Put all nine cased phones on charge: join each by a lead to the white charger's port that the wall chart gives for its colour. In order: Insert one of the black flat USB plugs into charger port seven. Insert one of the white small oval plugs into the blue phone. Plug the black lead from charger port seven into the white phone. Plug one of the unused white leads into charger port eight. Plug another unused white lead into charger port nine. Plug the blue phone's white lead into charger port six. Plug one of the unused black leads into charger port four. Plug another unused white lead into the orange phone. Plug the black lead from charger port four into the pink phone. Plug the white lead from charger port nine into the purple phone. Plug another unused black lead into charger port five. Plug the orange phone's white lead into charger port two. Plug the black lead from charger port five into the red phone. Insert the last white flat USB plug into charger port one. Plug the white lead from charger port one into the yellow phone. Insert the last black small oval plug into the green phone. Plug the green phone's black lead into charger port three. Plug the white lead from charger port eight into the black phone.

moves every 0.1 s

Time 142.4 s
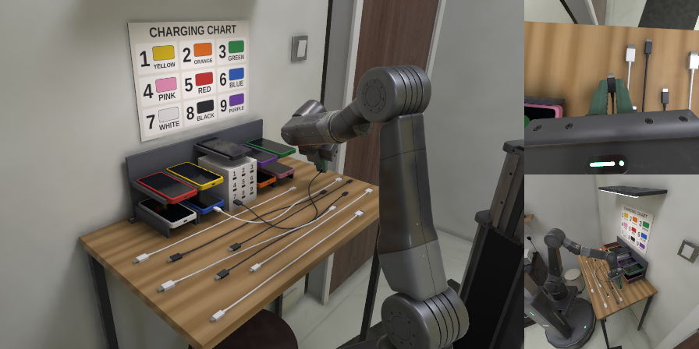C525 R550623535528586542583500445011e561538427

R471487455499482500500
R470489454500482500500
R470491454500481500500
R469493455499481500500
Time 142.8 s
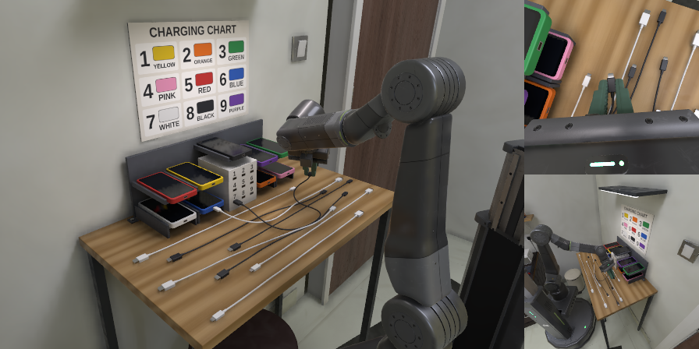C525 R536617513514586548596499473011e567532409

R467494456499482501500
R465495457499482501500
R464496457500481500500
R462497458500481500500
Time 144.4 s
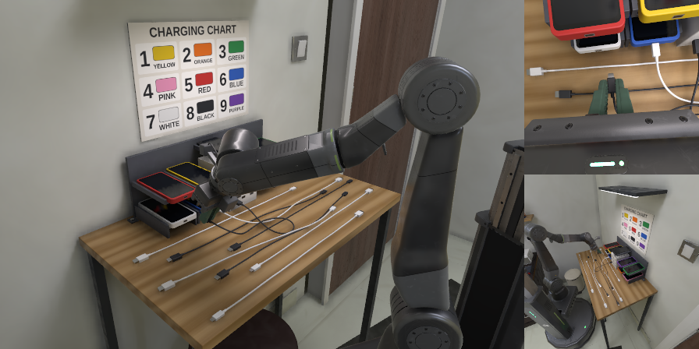C525 R465621450464587534569500573011e563532396

R474516511
R486510512
hold
hold
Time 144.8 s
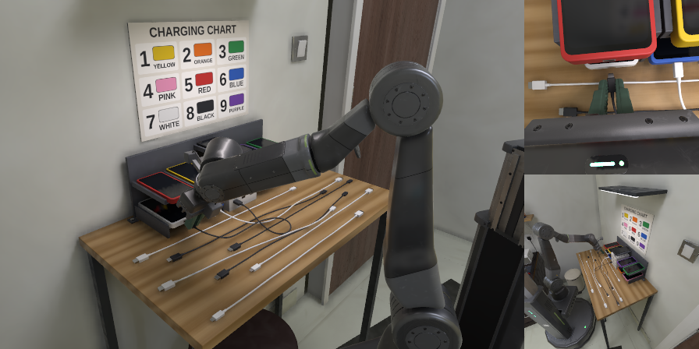C525 R458626453463587533567500574011e554533399

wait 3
R501499500
hold
hold
R501500500
hold
hold
R501499499
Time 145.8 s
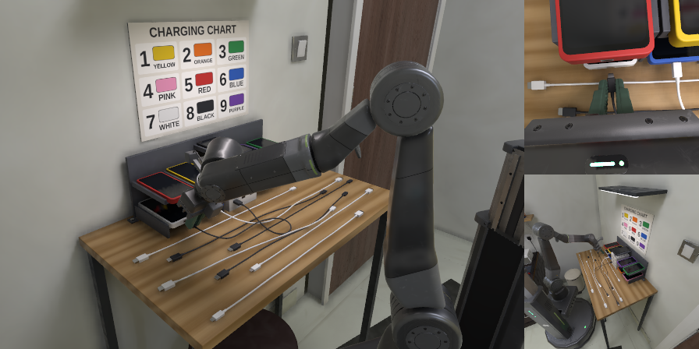C525 R458626453463587533567500574011e554533399

R499499500
R497499503
R495500504
R495499504
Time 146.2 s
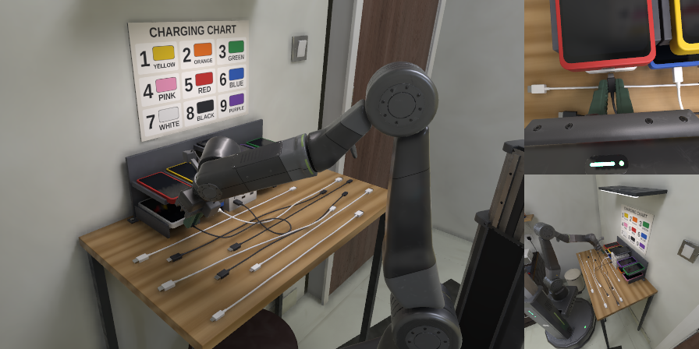C525 R457626455463587533567500574011e553534399

R495499504
R495499505
R494499506
R492499507
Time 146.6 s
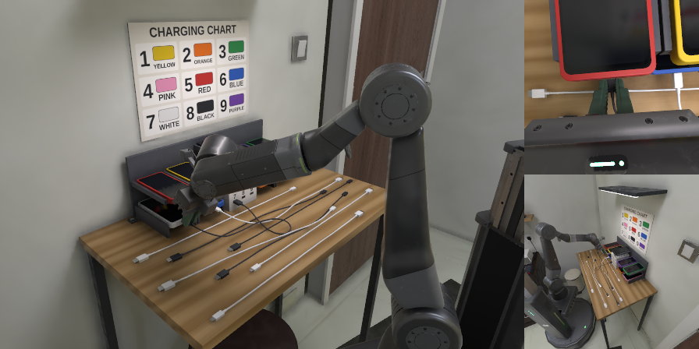C525 R455626456464587533567500574011e551534400

R492499506
hold
R496499503
R500499499
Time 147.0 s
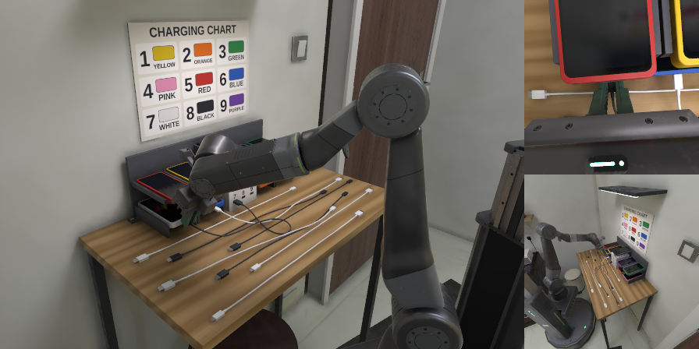C525 R455626456464588532567500574011e550535400

R503499497
hold
hold
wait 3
R501498498
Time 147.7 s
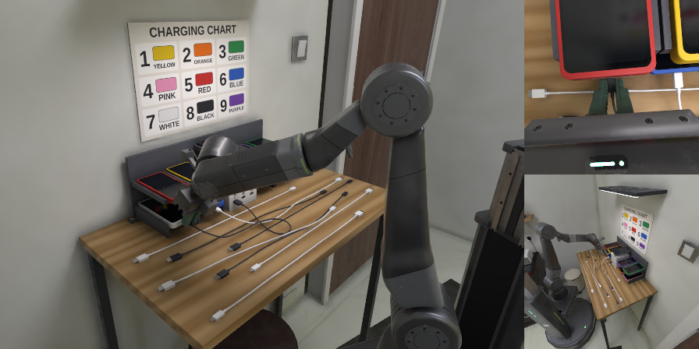C525 R456626456463587533567500574011e551534400

hold
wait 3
R501498499500500500510
R501498499500500500508
R501499499
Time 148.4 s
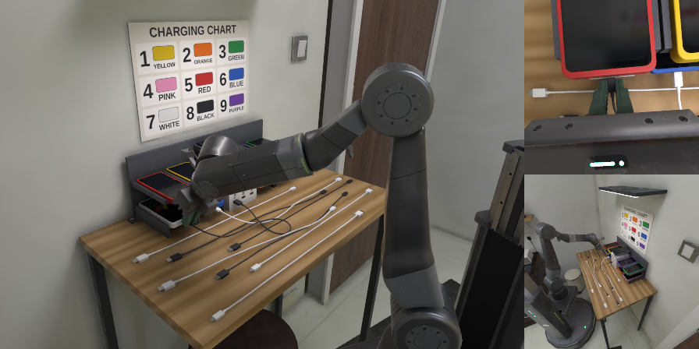C525 R456626455463587533567500574011e552534400

hold
hold
hold
R509492499500502500500
R524479497500507500500
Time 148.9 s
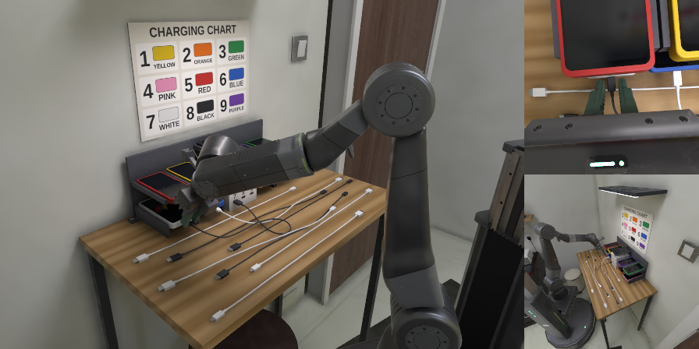C525 R457624455463587534568500573019e553534399

R537473499500512500500
R544479504500516500500
R546488510500518499500
R546493513500519499500
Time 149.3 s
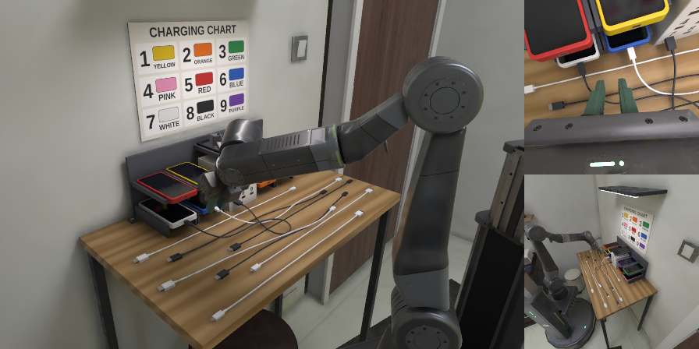C525 R472616456470587540580501559019e568531395

R546497515500519500500
R546499515500519500500
R547499515501519499503
R547499515501519499500
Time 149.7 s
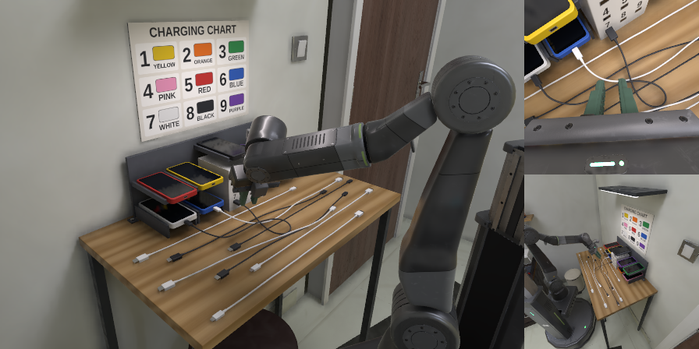C525 R495615464484587547595500531019e577530393

R546499515500519500504
R546500514500519500500
R546501513500519499500
R547500512500519499500
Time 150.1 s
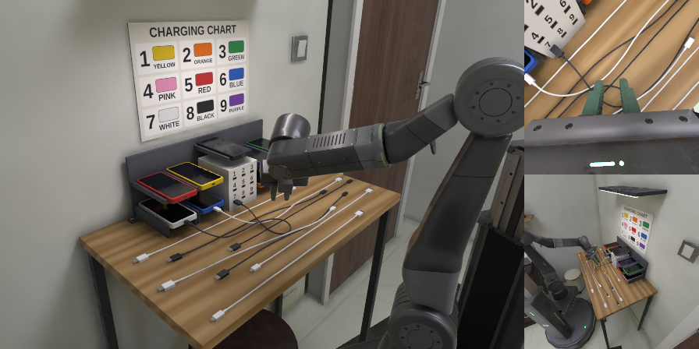C525 R512615470496587549600501507023e584530390

R547500512500519499500
R547500511501519499503
R547501510501520499500
R547501510500519500500
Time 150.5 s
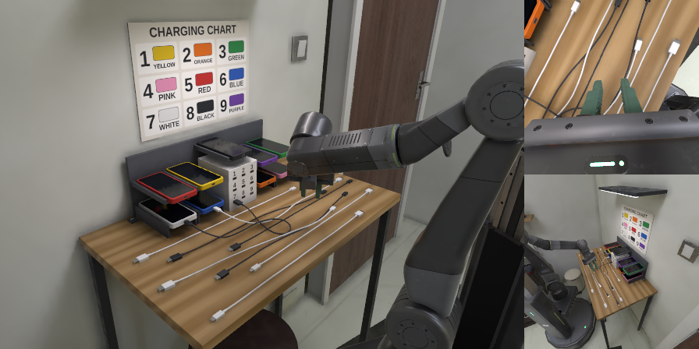C525 R533615475511587548598500478026e587531386

R547501510500519500500
R547503510500519499500
R546505510500519499500
R545508511500519499500
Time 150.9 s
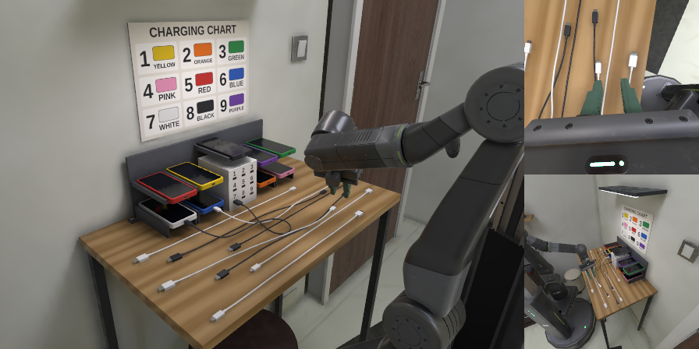C525 R556617480525587542585500448026e587531384

R540513511500516499500
R531517511500511499500
R519515507501506499500
R508508503
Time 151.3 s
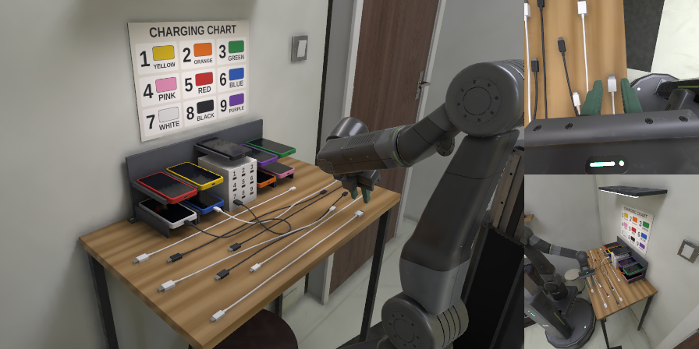C525 R569622484533587537575500434026e582530388

hold
R499500500500500500500
hold
hold
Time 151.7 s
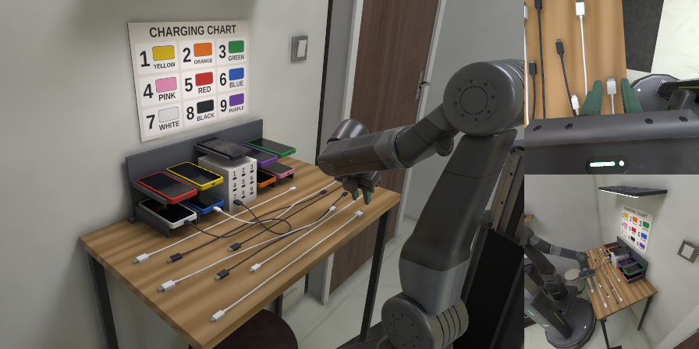C525 R570623485533587537575500433026e582530388

R500499499
R500502499
R498516499500501500500
R497529499500502500500
R497526499
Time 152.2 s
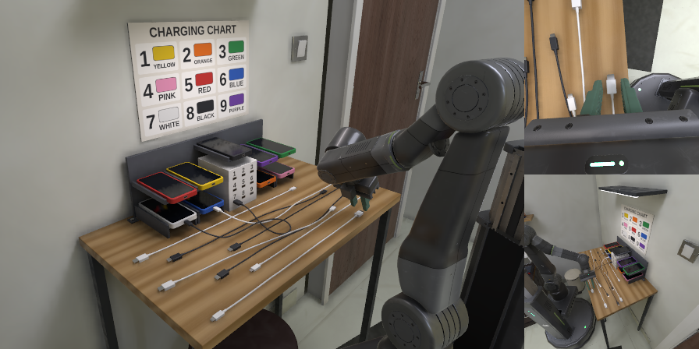C525 R570630485534587536574500432026e579530392

R499516499
hold
hold
R500500499
R500500499500500500474
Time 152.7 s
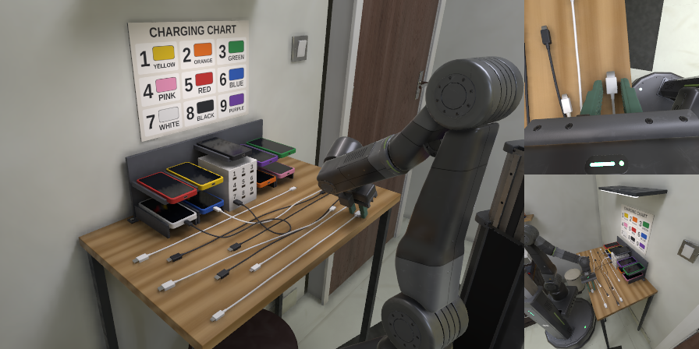C525 R569634485534587537573500432026e578530395

hold
hold
hold
hold
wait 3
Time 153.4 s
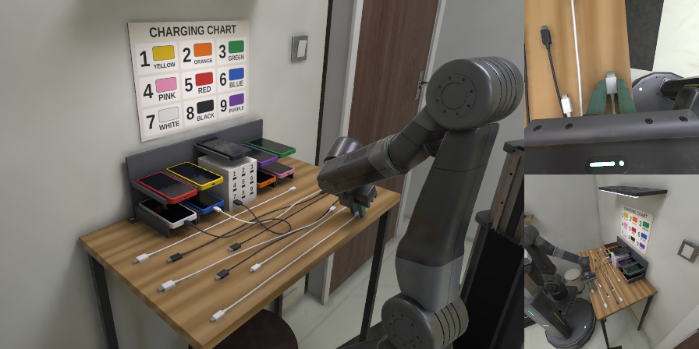C525 R569634485534587536573500432015e578530395

R496486500500494500500
R491473500500488500500
R485471499500484500500
R480477501500482500500
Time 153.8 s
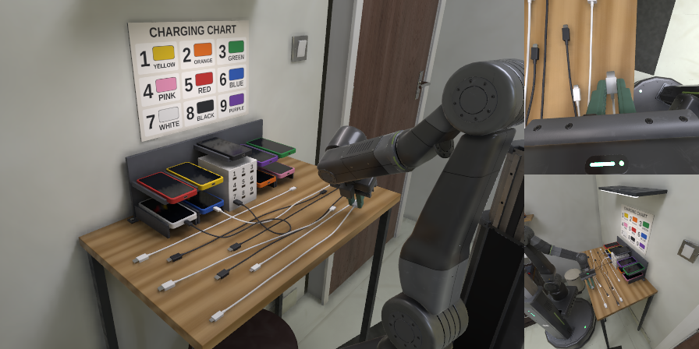C525 R567627485529587540581500441015e582530388

R476483502500482500500
R474486503500482500500
R472489502500482500500
R471490503500482500500
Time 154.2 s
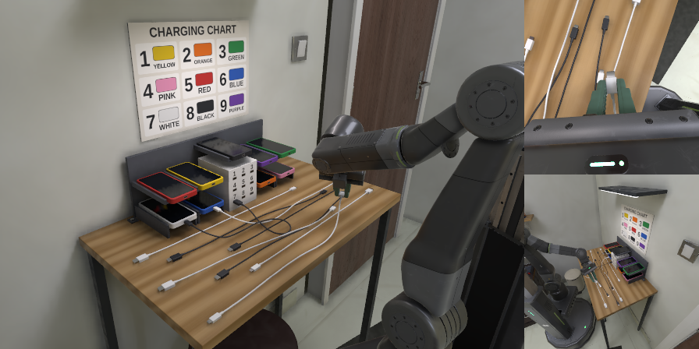C525 R555619486516587547595499469015e585531385

R471492503500482501500
R471493502500481501500
R471494501500481500500
R470495501500482500500
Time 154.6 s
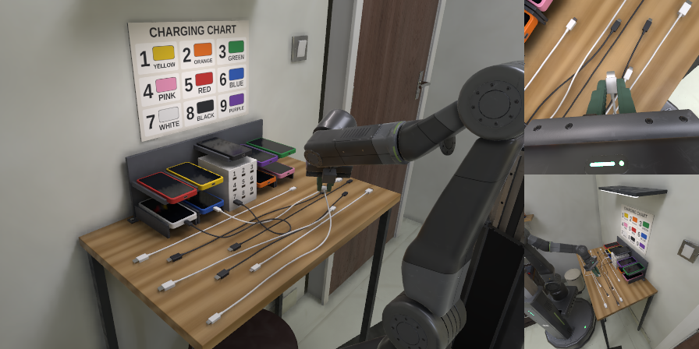C525 R542616487502587550600499497015e585531386

R470496501500482501500
R470498500500482501500
R471499499500482500500
R470500498500482500500
